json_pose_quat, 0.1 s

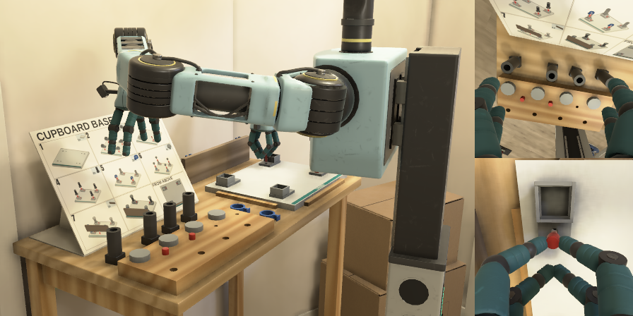R 434 -510 32, 0 0 -100, -98 18 0, 9, tips 18 -13 131, 19 12 130, -19 5 130, -19 -6 130. L 514 122 208, 0 0 -100, 0 -100 0, 112, tips 19 66 131, 19 -66 131, -19 -66 131, -19 66 131. Base. Camera -163 1160 512, 37 -89 -27, -92 -38 0
{"right": {"position": [0.434, -0.510, 0.032], "rotation": [0.002, -0.641, 0.767, -0.001], "gripper": 0.009, "thumb": [0.018, -0.013, 0.131], "index": [0.019, 0.012, 0.130], "middle": [-0.019, 0.005, 0.130], "ring": [-0.019, -0.006, 0.130]}, "left": {"position": [0.514, 0.122, 0.208], "rotation": [0.001, -1.000, 0.000, 0.001], "gripper": 0.112, "thumb": [0.019, 0.066, 0.131], "index": [0.019, -0.066, 0.131], "middle": [-0.019, -0.066, 0.131], "ring": [-0.019, 0.066, 0.131]}, "base": [0.000, 0.000, 0.000]}

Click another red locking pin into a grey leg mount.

{"right": {"position": [0.433, -0.510, 0.032], "gripper": 0.000, "thumb": [0.018, -0.003, 0.127], "index": [0.018, -0.005, 0.123], "middle": [-0.019, -0.009, 0.123], "ring": [-0.019, 0.009, 0.122]}, "left": {"position": [0.513, 0.122, 0.208]}}
